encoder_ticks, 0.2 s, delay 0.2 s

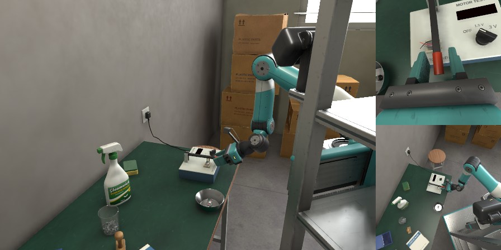R joints -34 60 130 -38 -60 -46, 549 242 774, 48 70 -53, 82 -57 0, 37. Torso joints 627. Camera -369 656 1355, 88 -27 -39, -29 -96 -1
1661,2731,3525,1613,1361,1521,37,627

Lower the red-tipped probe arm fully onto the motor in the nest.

1678,2596,3630,1625,1395,1532,63,627
